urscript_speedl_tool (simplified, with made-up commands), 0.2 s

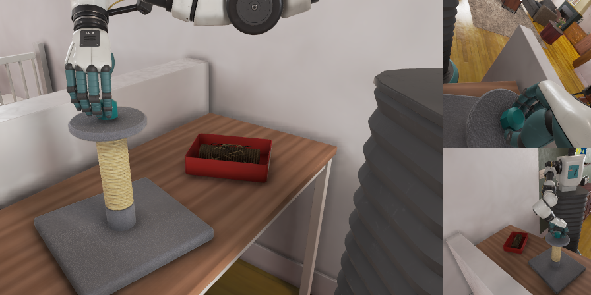R -214 235 656, 0 100 0, 19 0 -98, 34, tips 15 22 124, 21 71 126, 4 70 125, -12 68 122, -27 72 110. Base. Camera 536, 1 44 90, 100 -1 0

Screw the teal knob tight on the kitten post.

speedl(in_tool([0.000, 0.000, 0.000, -0.01, -0.01, 0.04]), a=5)
rq_move(218)
set_thumb([0.005, 0.104, -0.029])
set_index([-0.003, -0.057, -0.014])
set_middle([0.000, -0.011, -0.007])
set_ring([0.000, -0.011, 0.000])
set_little([-0.001, -0.017, 0.000])
set_base([0.000, 0.000, 0.00])
